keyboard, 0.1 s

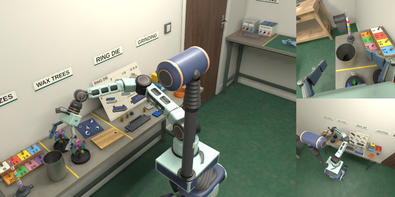R -501 942 1011, -43 71 -56, -79 1 61, 138. Base. Camera 1135, -2 55 83, 100 3 0

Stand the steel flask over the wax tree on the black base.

> a4 f4 s5
